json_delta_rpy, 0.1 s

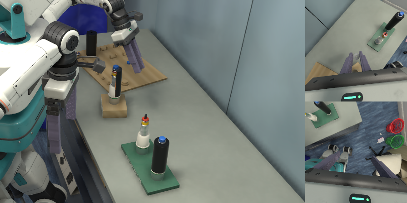R 300 -279 1152, 0 0 -100, 0 -100 0, 128. L 417 319 1014, 44 -11 -89, -25 -97 -1, 26. Base. Camera 557 -1138 1864, -4 83 -56, 99 12 10

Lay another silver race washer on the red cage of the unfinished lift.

{"left": {"position": {"x": 5.7, "y": -27.4, "z": 6.5}, "grip": 0.13}}
